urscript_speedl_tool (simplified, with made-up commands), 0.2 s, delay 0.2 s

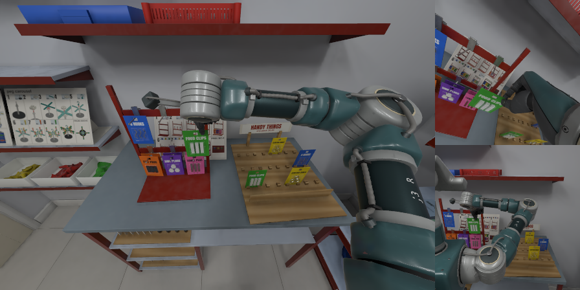R -48 255 398, -5 96 26, 5 -26 97, 0, tips 15 40 125, 16 52 126, 7 45 64, -10 42 57, -22 41 52. Base. Camera 627, 0 63 78, 100 0 0

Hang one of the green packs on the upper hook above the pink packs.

speedl(in_tool([0.012, 0.068, 0.021, 0.00, 0.00, 0.00]), a=5)
rq_move(255)
set_thumb([0.000, 0.000, 0.000])
set_index([0.000, 0.000, 0.000])
set_middle([0.000, 0.000, 0.000])
set_ring([0.000, 0.000, 0.000])
set_little([0.000, 0.000, 0.000])
set_base([0.000, 0.000, 0.00])
